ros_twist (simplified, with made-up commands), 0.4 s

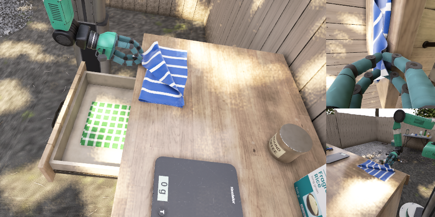R 379 324 317, -6 96 -27, 10 -26 -96, 0, tips 18 -3 147, 18 10 147, -18 9 148, -18 -6 148. Camera 1038 372 863, -62 8 -78, -5 99 14

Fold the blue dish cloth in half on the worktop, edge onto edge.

twist: {linear: {x: 0.000, y: 0.045, z: 0.062}, angular: {x: -0.62, y: -0.26, z: 0.20}}
gripper: {position: 0.000}
thumb: {thumb_x: 0.000, thumb_y: 0.000, thumb_z: 0.000}
index: {index_x: 0.000, index_y: 0.000, index_z: 0.000}
middle: {middle_x: 0.000, middle_y: 0.000, middle_z: 0.000}
ring: {ring_x: 0.000, ring_y: 0.000, ring_z: 0.000}
